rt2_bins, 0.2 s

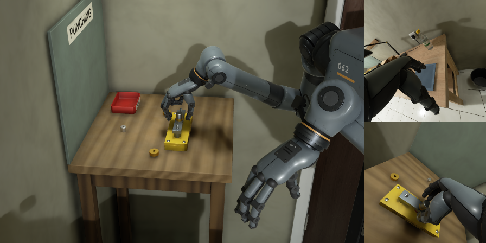R 352 -517 72, 1 0 -100, 85 -53 1, 44, tips 17 17 123, 26 77 124, 6 77 125, -13 41 67. L 483 147 255, 0 0 -100, -100 0 0, 96, tips 17 13 122, 29 -106 123, 6 -107 125, -18 -107 121. Base. Camera 931 685 822, -38 -78 -50, -90 44 0

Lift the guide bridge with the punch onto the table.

0 128 128 120 128 128 128 139 128 128 128 128 128 128 128 128 128 128 128 128 128 128 128 128 128 128 0 128 128 128 128 128 128 128 128 128 128 128 128 128 128 128
